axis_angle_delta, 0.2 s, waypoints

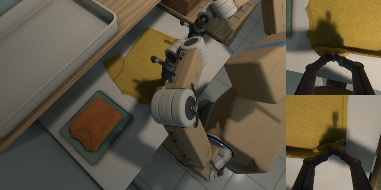R 414 -185 55, 23 3 -97, 12 -99 0, 0, tips 0 -9 144, 0 7 144. L 370 79 103, 13 7 -99, 22 -97 -4, 0, tips 0 9 143, 0 -7 144. Base. Camera 194 380 826, 27 -24 -93, -78 -63 -6

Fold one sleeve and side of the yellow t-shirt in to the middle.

right position: 0.6 0.0 0.2; rotation: -0.77 0.64 0.06 0.4; gripper: 0.0; thumb: 0.0 1.2 -0.6; index: 0.0 -1.8 -0.9
left position: 1.7 0.2 0.4; rotation: 0.20 -0.25 -0.95 4.8; thumb: 0.0 -2.8 -1.8; index: 0.0 3.9 -3.0
base: 0.0 0.0 0.0
